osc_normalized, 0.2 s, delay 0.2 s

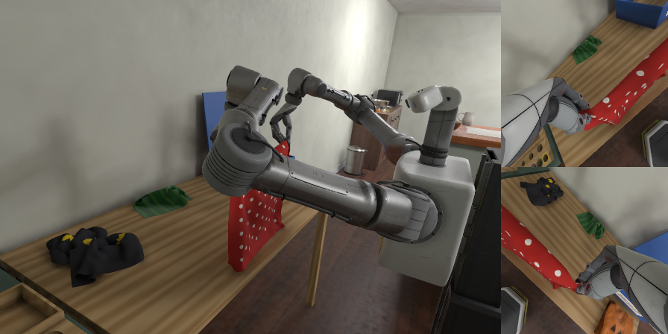R 550 -183 1137, -36 -6 -93, 92 16 -36, 0, tips 17 43 135, 26 56 136, 8 58 135, -12 51 131. L 549 186 1136, -35 6 -93, -92 15 36, 0, tips 19 -51 131, 27 -62 136, 8 -61 136, -11 -53 132. Base. Camera 62 974 1426, 46 -84 -31, -86 -50 7

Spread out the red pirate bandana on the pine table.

[0.110, 0.003, -0.114, 0.006, -0.046, -0.018, 1.00, 0.000, 0.000, 0.000, 0.000, 0.000, 0.000, 0.000, 0.000, 0.000, 0.000, 0.000, 0.000, 0.109, 0.002, -0.114, 0.002, -0.040, 0.011, 1.00, 0.000, 0.000, 0.000, 0.000, 0.000, 0.000, 0.000, 0.000, 0.000, 0.000, 0.000, 0.000, 0.000, 0.000, 0.000]
